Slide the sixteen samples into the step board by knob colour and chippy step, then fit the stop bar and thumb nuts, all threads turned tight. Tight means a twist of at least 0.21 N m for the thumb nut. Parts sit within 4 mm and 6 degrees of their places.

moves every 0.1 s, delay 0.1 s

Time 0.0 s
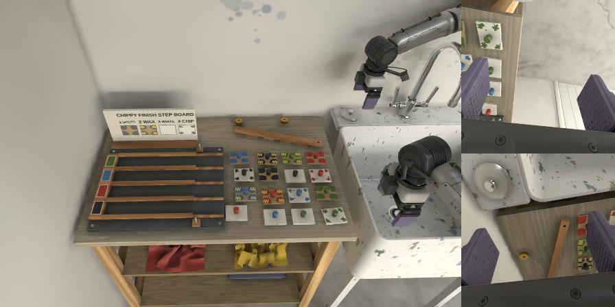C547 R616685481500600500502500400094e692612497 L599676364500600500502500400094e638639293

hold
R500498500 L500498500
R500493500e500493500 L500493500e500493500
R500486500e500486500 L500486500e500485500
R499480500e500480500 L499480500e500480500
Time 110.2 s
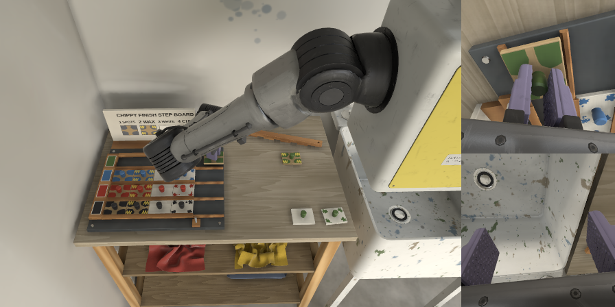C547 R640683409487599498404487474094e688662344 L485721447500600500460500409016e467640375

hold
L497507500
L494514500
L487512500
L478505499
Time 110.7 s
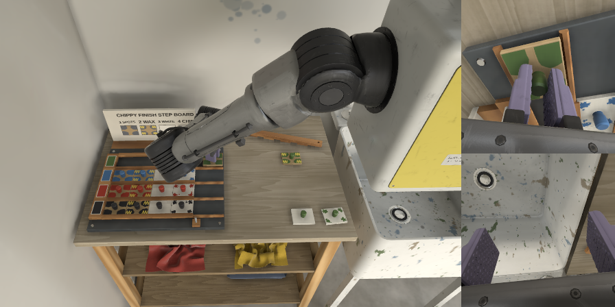C547 R640683409487599498404487474094e688662344 L484724447500600500460500409016e468641376

L468502499
L463502499
L464502499
L467502499
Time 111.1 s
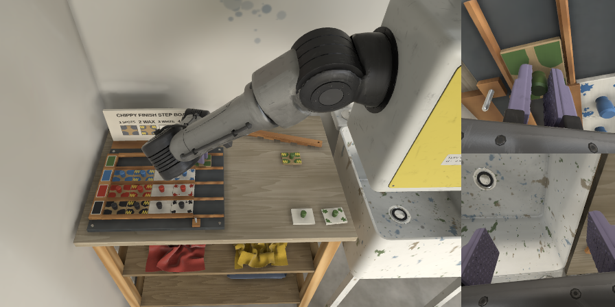C547 R639683409487599498404487474094e688662344 L471725446500600500460500408016e466638376

L475501499
L485502499500500501512
L493501499
hold
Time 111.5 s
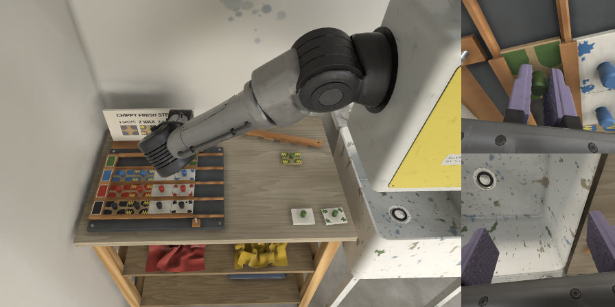C547 R639683409487599498404487474094e688662344 L461725446500600500460500408016e465637376

hold
L501500501500500500500
hold
L500500500
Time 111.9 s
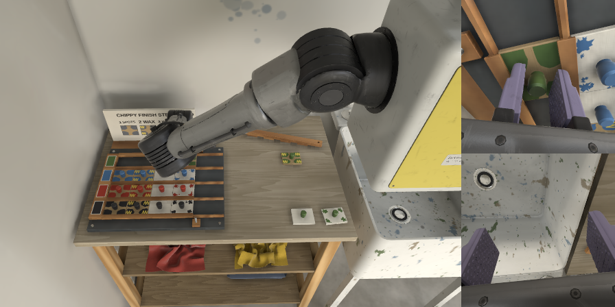C547 R640683409487599498404487474094e688662344 L460726446500600500460500408028e465637376

hold
hold
L506492499
L514484498500500500532
L527484499
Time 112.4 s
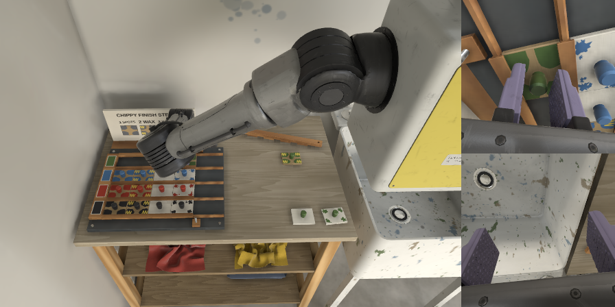C547 R640683409487599498404487474094e688662344 L462723446500600500460500408028e464636376

L539487501e498499499
L549491504
L553495505
L556499504
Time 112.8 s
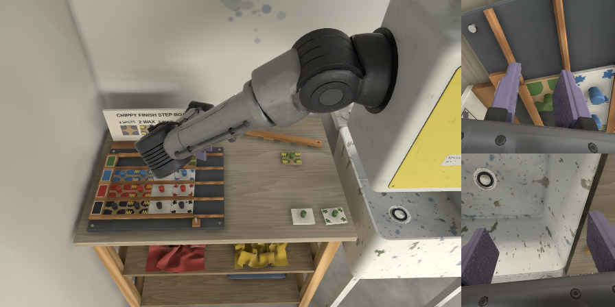C547 R639683409487599498404487474094e688662344 L480718447500600500460500408041e463636374

L556501503
L555502504
L555502504
L556502504
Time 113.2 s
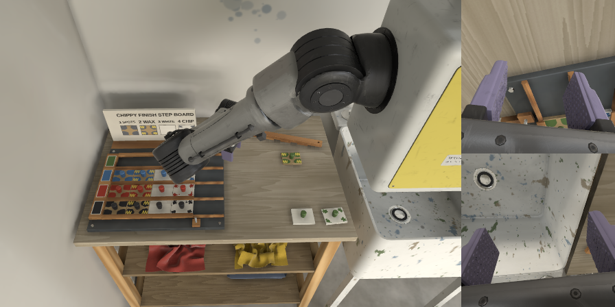C547 R639683409487599498404487474094e688662344 L504718448500600500460500408060e471644377

L555502504500501500500e526518514
L555501504e528517515
L554501504e531517514
L555502503e533517514
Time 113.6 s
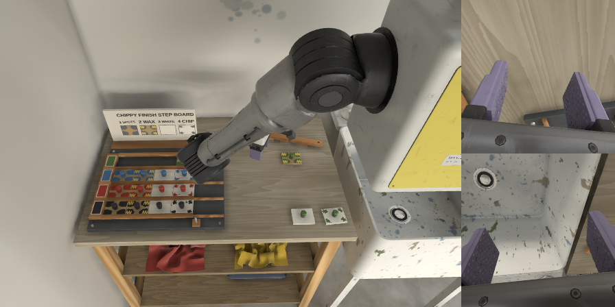C547 R639683409487599498404487474094e688662344 L528719450500600500459500409060e483652383

L554502503
L548502504
L541501503
L528501502
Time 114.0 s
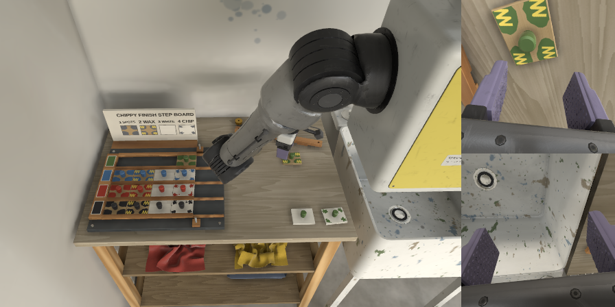C547 R640683409487599498404487474094e688662344 L550720452500600500459500409060e498659389

L517500501
L507500501
L502500500
hold
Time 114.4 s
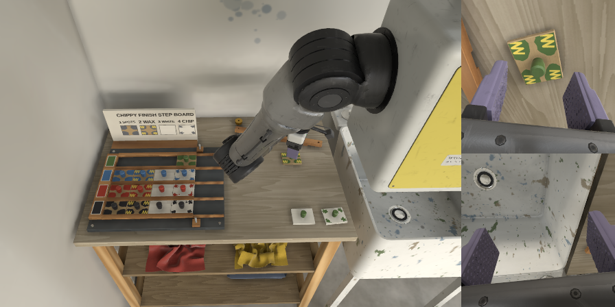C547 R640683409487599498404487474094e688662344 L557720452500600500459500409060e504661391

hold
L497511501500500500472
L495521502
L496521501
L499515501
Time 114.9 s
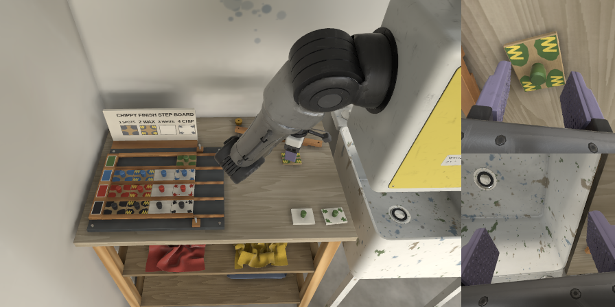C547 R640683409487599498404487474094e688662344 L556726452500600500459500409050e505661391

L500508500
hold
hold
L500500500500499500468
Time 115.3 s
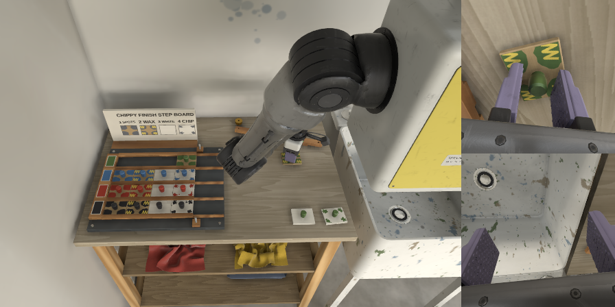C547 R640683409487599498404487474094e688662344 L555729452500600500459500409032e506662390

hold
hold
hold
hold
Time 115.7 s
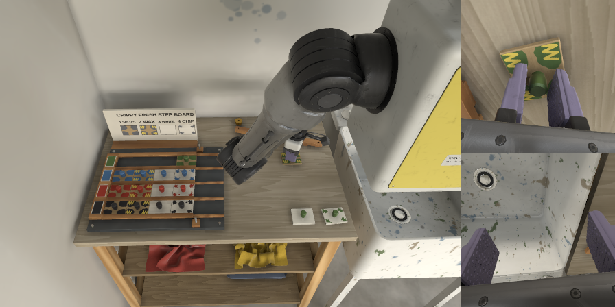C547 R640683409487599498404487474094e688662344 L556729452500600500460500408021e507662390

hold
hold
hold
L500490500e494497503
L499479500
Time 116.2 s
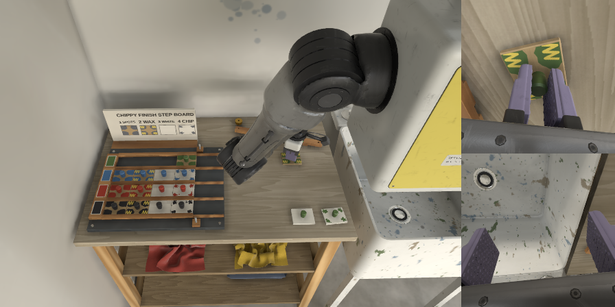C547 R640683409487599498404487474094e688662344 L556728452500600500460500408016e507662390

L493474501
L485476499
L473485497
L460495497
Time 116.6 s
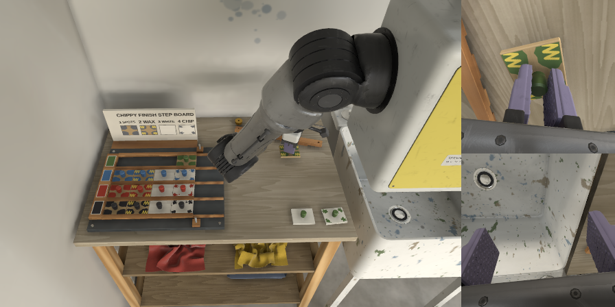C547 R640683409487599498404487474094e688662344 L551718452500600500460500408016e501660390

L452499496
L448500495
L446500496e466482487
L447501496e467480488
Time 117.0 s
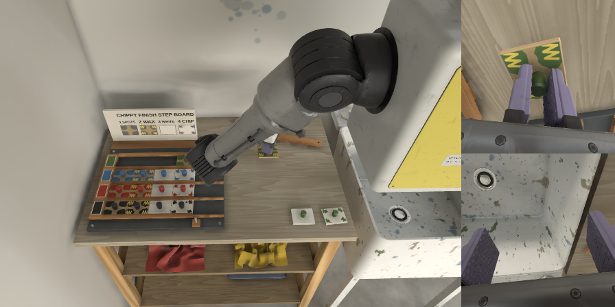C547 R640683409487599498404487474094e688662344 L530717450500600500460500408016e488655384

L446500496
L447500495
L446502495
L448504496
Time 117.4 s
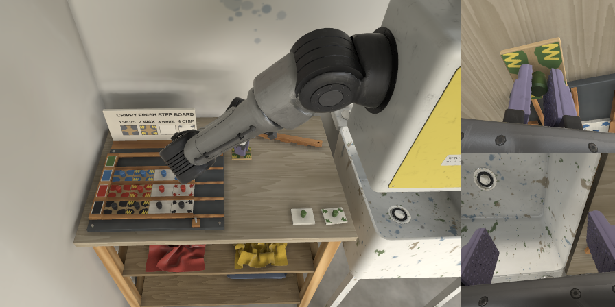C547 R640683409487599498404487474094e688662344 L507718448500600500460500408016e474646379

L454506496
L462508497
L474507498
L485504499
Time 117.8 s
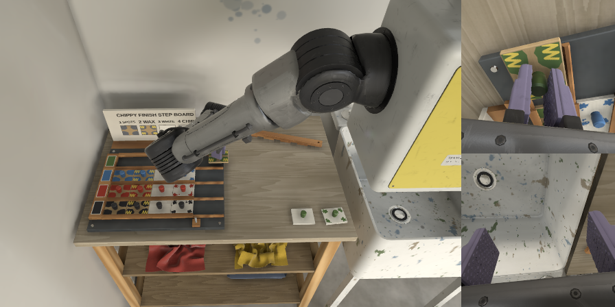C547 R639683409487599498404487474094e688662344 L488721447500600500460500408016e468641376

L493502499
hold
L500500500
hold
L499501500
L497507500
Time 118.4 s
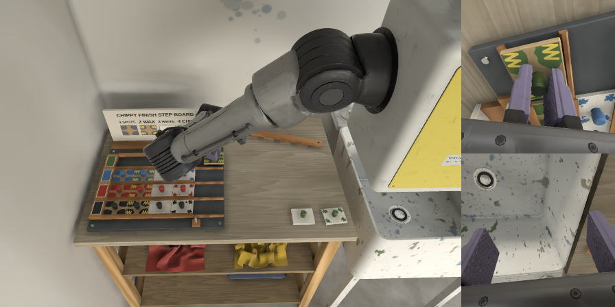C547 R640683409487599498404487474094e688662344 L485721447500600500460500408016e467640375

L494513500
L487510500
L478505500
L469501499
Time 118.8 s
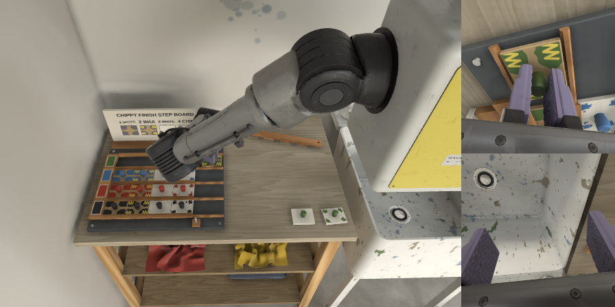C547 R640683409487599498404487474094e688662344 L482725447500600500460500409016e468641376

L464501499
L464501499
L467501499
L476501499
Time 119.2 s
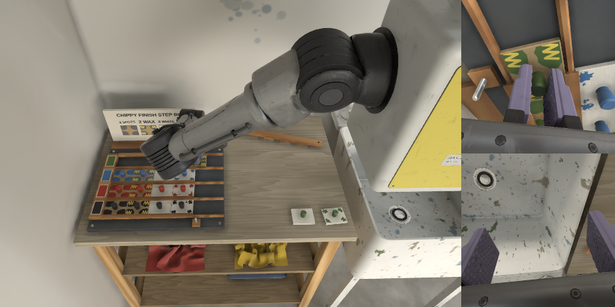C547 R639683409487599498404487474094e688662344 L467725446500600500460500408016e465638376

L486501500500500500512
L494501500
hold
hold
